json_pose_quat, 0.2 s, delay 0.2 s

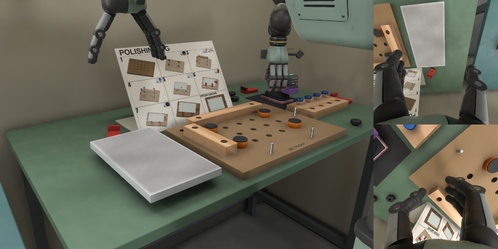R 566 -275 120, 0 1 -100, -92 39 0, 39, tips 0 -29 145, 23 28 147, 0 28 147, -23 28 147. L 379 332 300, -1 0 -100, 0 100 0, 126, tips 0 76 145, 23 -74 147, 0 -74 147, -23 -74 147. Base. Camera -309 542 405, 83 -43 -36, -46 -89 0
{"right": {"position": [0.566, -0.275, 0.120], "rotation": [0.003, -0.554, 0.833, 0.001], "gripper": 0.039, "thumb": [0.000, -0.029, 0.145], "index": [0.023, 0.028, 0.147], "middle": [0.000, 0.028, 0.147], "ring": [-0.023, 0.028, 0.147]}, "left": {"position": [0.379, 0.332, 0.300], "rotation": [0.003, 0.002, -1.000, -0.001], "gripper": 0.126, "thumb": [0.000, 0.076, 0.145], "index": [0.023, -0.074, 0.147], "middle": [0.000, -0.074, 0.147], "ring": [-0.023, -0.074, 0.147]}, "base": [0.000, 0.000, 0.000]}

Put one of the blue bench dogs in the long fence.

{"right": {"position": [0.563, -0.376, 0.112], "rotation": [0.001, -0.456, 0.890, -0.003], "gripper": 0.040, "thumb": [0.000, -0.029, 0.146]}, "left": {"position": [0.380, 0.331, 0.300]}}
